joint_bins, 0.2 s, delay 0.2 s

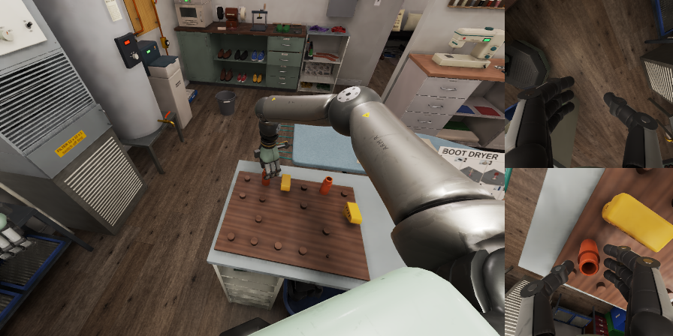R joints 92 23 -124 55 -63 19 -60, 664 -278 959, -1 -1 -100, -99 -11 1, 46, tips 0 -32 145, 23 30 146, 0 31 147, -23 31 146. L joints 103 50 -129 59 -68 21 -54, 588 537 1027, 0 0 -100, 90 44 0, 46, tips 0 32 145, 23 -30 146, 0 -31 146, -23 -30 146. Torso joints 872. Base. Camera 133 -25 1598, 64 -23 -73, -33 -94 0

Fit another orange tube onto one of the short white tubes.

128 128 128 128 128 128 128 90 128 129 128 128 127 128 128 126 128 128 127 128 128 128 128 128 128 128 128 92 128 128 128 128 128 128 128 128 128 128 128 128 128 128 128 128
